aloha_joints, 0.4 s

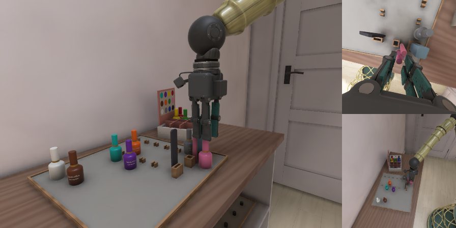R joints 161 46 13 127 -60 -58 56, 561 -340 111, 0 0 -100, -26 -97 0, 23. Torso joints 479. Camera 433 110 256, 44 -87 -21, -90 -44 -3
[2.803, 0.801, 0.228, 2.216, -1.053, -1.013, 0.984, 0.21, 0.479]

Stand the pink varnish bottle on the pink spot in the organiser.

[2.772, 0.803, 0.223, 2.225, -1.089, -0.981, 1.005, 0.21, 0.479]
